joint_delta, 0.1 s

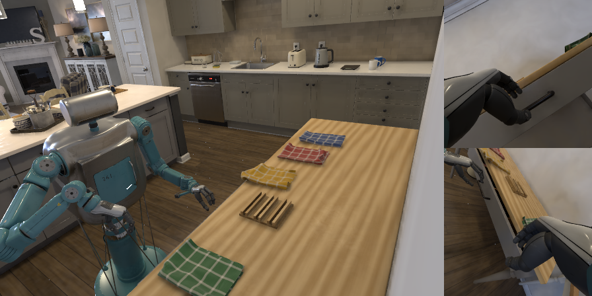R joints 49 56 -31 137 58 -82 26, 449 -196 942, 9 0 -100, 83 56 8, 34, tips 15 22 124, 21 71 126, 4 71 125. L joints -6 17 -5 109 -57 5 80, 516 210 801, 77 -29 -56, -58 4 -81, 42, tips 15 -19 124, 21 -76 125, 4 -75 125. Torso joints 236. Base. Camera 1274 -601 1616, -56 71 -43, 81 57 -11

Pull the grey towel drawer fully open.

R500499499500499499500500t500500500i500500500m500501500 L499411562464496588451501t500500500 B500500500
